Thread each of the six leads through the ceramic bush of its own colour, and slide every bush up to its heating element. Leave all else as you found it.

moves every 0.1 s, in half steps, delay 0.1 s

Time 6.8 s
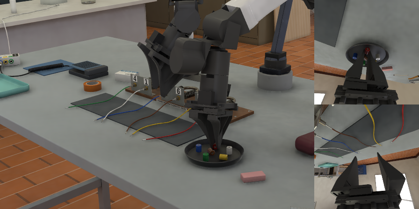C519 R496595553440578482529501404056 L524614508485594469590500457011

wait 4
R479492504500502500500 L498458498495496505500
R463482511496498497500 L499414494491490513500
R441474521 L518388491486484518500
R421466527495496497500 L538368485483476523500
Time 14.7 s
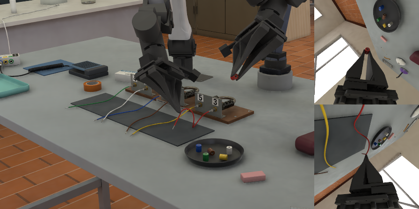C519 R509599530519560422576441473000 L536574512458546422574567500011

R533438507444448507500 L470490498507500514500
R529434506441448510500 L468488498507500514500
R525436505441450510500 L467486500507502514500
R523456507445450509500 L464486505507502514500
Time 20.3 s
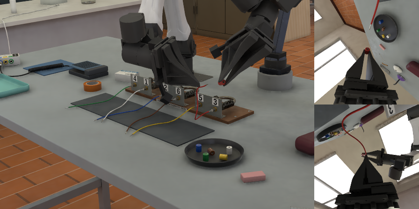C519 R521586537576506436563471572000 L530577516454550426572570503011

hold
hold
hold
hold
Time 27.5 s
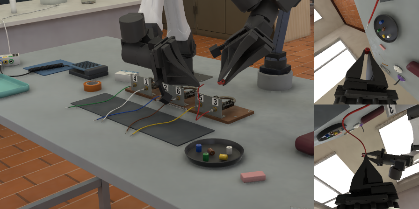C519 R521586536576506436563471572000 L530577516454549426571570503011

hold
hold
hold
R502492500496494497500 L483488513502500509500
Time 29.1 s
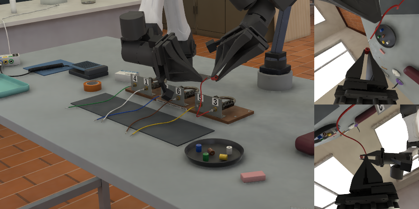C519 R523583539580503440557467575000 L527576523449549429568574503011

hold
hold
hold
hold
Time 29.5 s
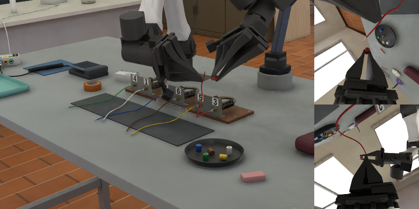C519 R523583539580503440557467575000 L527576523449549429568574503011

hold
L489482504490506500500
R498490498498498500500 L482472507480514496500
L478464508471520494500
L474458509467524493500
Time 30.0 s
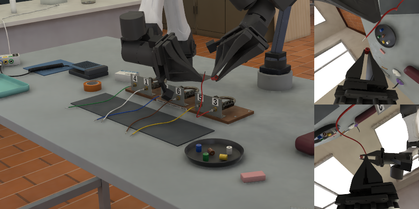C519 R523583539580503440557467575000 L527576523449549429569572499011

L472454509465526493500
L474454507465524493500
L480460506471518494500
hold
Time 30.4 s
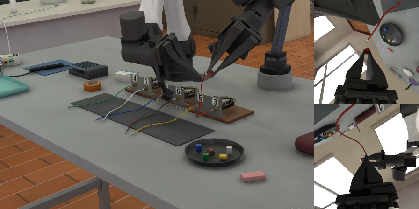C519 R523583539580503440557467575000 L524573524443542430572567482011

hold
hold
hold
hold
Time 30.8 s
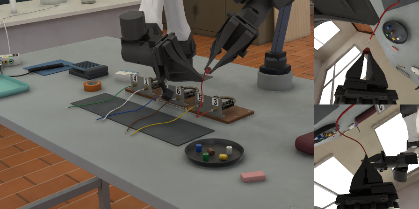C519 R523583539580503440557467575000 L523572525442540429573564476011

hold
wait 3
R503490505506496493500 L487486514498510502500
R506488511515494489500 L485494525498520498500
R509486518522492484500 L481498535499528494500
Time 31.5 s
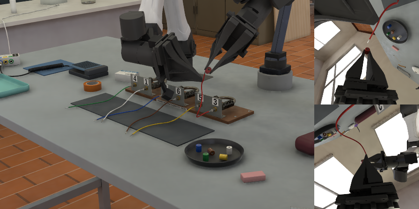C519 R523583539580503441556465575000 L523572525441540430573563474011

R511486518524492480500 L480500541500534492500
R509488516522492484500 L483498535
hold
hold
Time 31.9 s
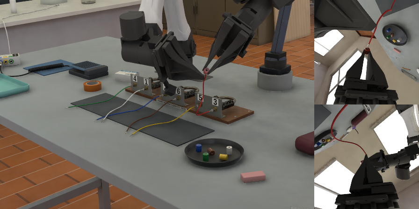C519 R525583541582503443552454572000 L522573528436543436573560467011

hold
hold
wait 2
R500492502
hold
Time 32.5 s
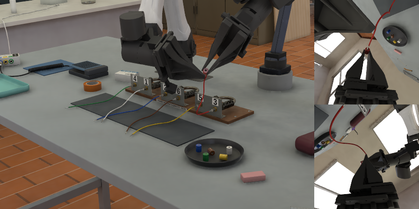C519 R525582541582502443551452572000 L522574529435543438573560465011

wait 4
R495492493505504497500 L489488512505504507500
R489492484505510497500 L487486514508502510500
R489492482505512497500
L487486512508502510500
hold
hold
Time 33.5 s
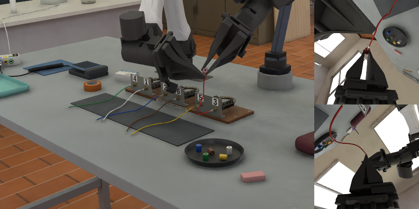C519 R524582540581503441552450569000 L521573529434543438572561467011

R492492488500506498500
hold
R494492491
hold
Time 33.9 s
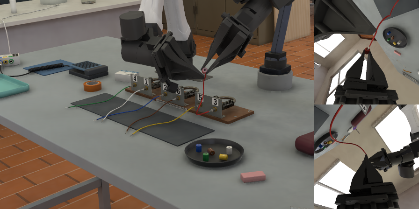C519 R524582540580503440553449568000 L521573529434544439571562467011

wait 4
R491494486498508502500 L492488509
R489494482498510502500 L492490511503504505500
hold
hold
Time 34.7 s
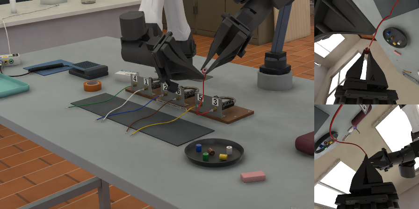C519 R524582540579503439554449567000 L521573530434544439571562467011

hold
hold
L492490509503504505500
hold
hold
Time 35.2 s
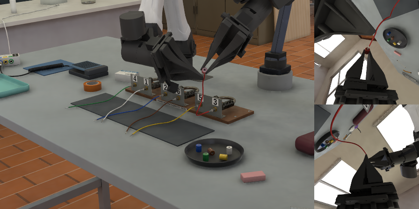C519 R524583539578503438555449566000 L521573530434544439571562467011

hold
hold
R496488491496504499500 L493494513498512500500
R498484491 L492498519493520493500
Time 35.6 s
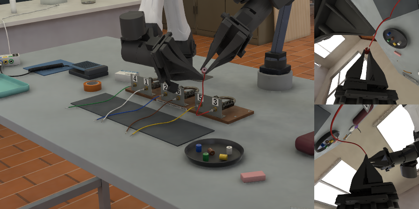C519 R524583539578503438555449566000 L521573530433544440571562467011

R498482491 L492498519493522493500
hold
hold
hold
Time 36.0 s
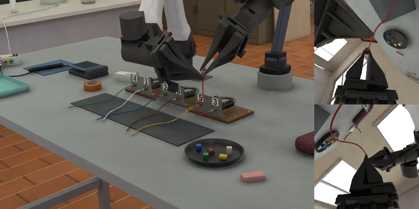C519 R524582539578503438554448566000 L521574531431545443571559461011

hold
hold
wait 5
R495480487494506499500 L494492509498508500500
R493476482495508497500 L493494515498512500500
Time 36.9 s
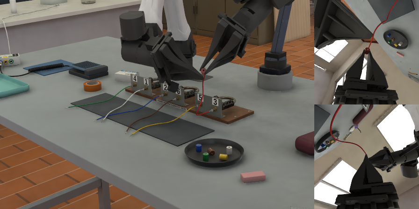C519 R524582539578503438554448566000 L521574532431545444571558460011

R492472480495510495500 L492494519498516498500
R492470480495512493500 L492494521498518498500
hold
hold
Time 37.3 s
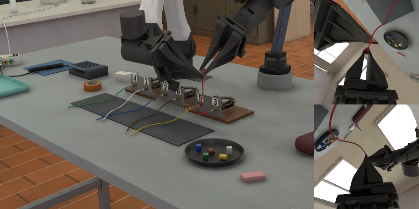C519 R523581538577502436555446564000 L520575533429546447570557456011

R494482489 L496492511
hold
hold
hold
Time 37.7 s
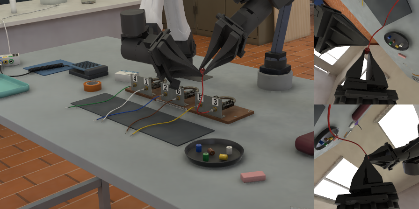C519 R523580537576501435555446563000 L520575534428546448569556455011

hold
L496492507500506502500
hold
hold
hold
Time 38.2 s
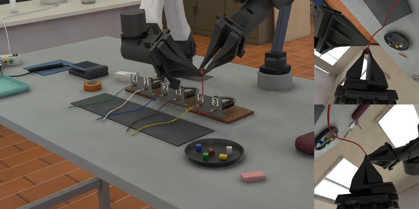C519 R523580537576501435555445563000 L520575534428546448569556454011

hold
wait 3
R504498503505496497500 L501488494496498501500
R511508515513492495500 L505486485493492503500
R511510516515490495500 L506484483491490502500
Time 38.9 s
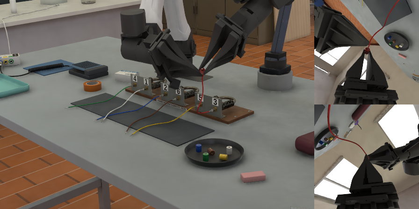C519 R523580537576501435555445563000 L520575534428546448569556454011

L506484483
R508506512
hold
hold
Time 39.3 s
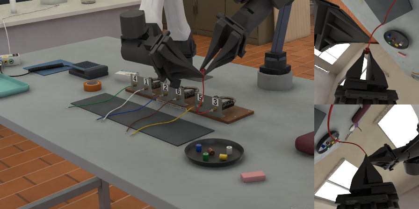C519 R524581539577502437552441562000 L521575532430546445571555456011

hold
hold
R504496503502496498500
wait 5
R501490494498502500500 L498488502499502504500
R496484487496506499500 L496488507501504504500
R495482485494508499500 L494488509501506504500
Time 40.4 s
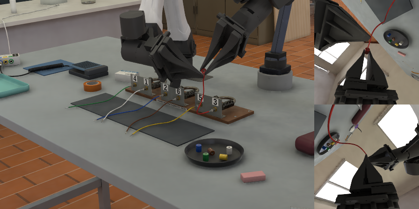C519 R524581539577503437552441561000 L521575532430545445571555456011

R493480482 L494490511
L494490511502506502500
R495484487494506501500
hold
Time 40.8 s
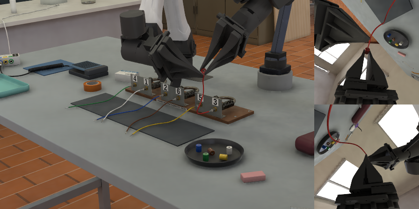C519 R524581538576502435553440560000 L521575533430546446570556455011

hold
hold
hold
hold
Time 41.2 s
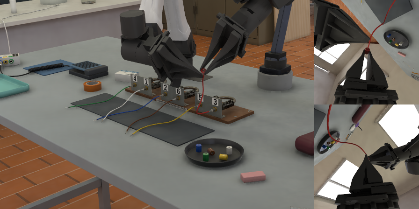C519 R524581538576502435553440560000 L521575533429546446570556455011

hold
R496482489494504501500 L496490507500506502500
R496480487494506499500 L496490509500510502500
R497478485 L496490511500512500500
R497476485 L495492513
hold
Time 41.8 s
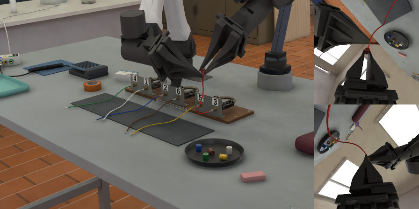C519 R524580538575502434553439559000 L520575533428546448569555454011

L496490509
R496478487492504500500
hold
L497490505500506502500
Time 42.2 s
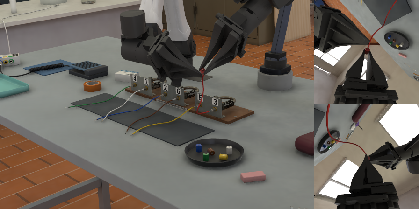C519 R524580537575502434553439559000 L520575534428546448569555453011

R498480489492504500500
R498480489
hold
R498482489
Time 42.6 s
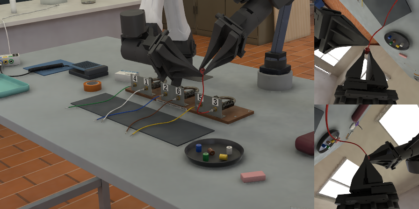C519 R524580537575501434553439559000 L520575534428546449569555453011

hold
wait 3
R498506498491500502500 L503486505490500508500
R499524504487496505500 L507482504481496513500
R499528506478494510500 L507480504472490519500
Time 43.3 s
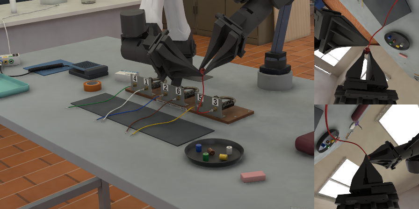C519 R523579537575500434554441560000 L520575534427545448568555452011

R498532508471494512500 L507480504465488523500
R498530508467494514500 L500486500460486525500
R496520507460494514500 L496492497459484522500
R495510505460494514500 L495488495461484523500
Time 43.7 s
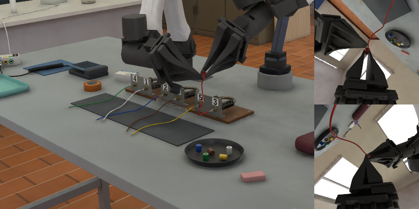C519 R523582537576496435555450567000 L522578536427533440568551447011

R495506505462494515500 L493484496465484522500
L493486496474488519500
R499508506480496508500
hold
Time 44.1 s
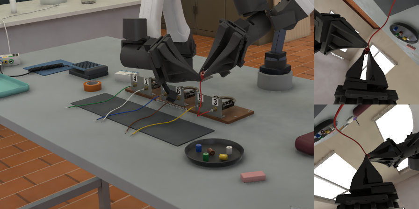C519 R522581537577491437556463574000 L522577536429519432567549444011

hold
R502518509
hold
hold
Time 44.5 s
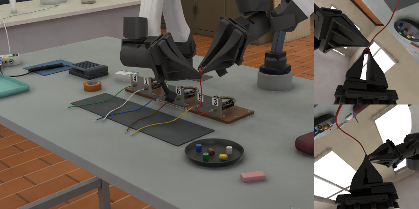C519 R522580537577490437557467575000 L521574535429516431566550444011

hold
hold
hold
hold
